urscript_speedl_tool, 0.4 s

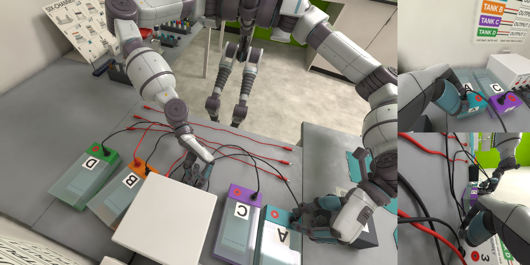R 9 598 245, -23 58 -78, 94 -9 -33, 0, tips 23 49 151, 26 68 153, 9 56 79. L 301 538 131, -54 82 20, 34 -1 94, 6, tips 22 -39 153, 24 -77 155, 9 -54 92. Base. Camera 632, 3 78 62, 100 -4 0

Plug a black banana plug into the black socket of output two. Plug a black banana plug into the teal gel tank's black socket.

speedl(in_tool([0.011, 0.009, -0.018, 0.00, 0.00, 0.00]), a=5) # right
rq_move(233) # right
set_thumb([-0.009, -0.096, 0.031]) # right
set_index([-0.017, 0.094, 0.033]) # right
set_middle([-0.001, -0.003, 0.032]) # right
speedl(in_tool([0.000, 0.000, 0.000, 0.00, 0.00, 0.00]), a=5) # left
rq_move(243) # left
set_thumb([0.000, 0.000, 0.000]) # left
set_index([0.000, 0.000, 0.000]) # left
set_middle([0.000, 0.000, 0.000]) # left
set_base([0.001, 0.000, 0.000])
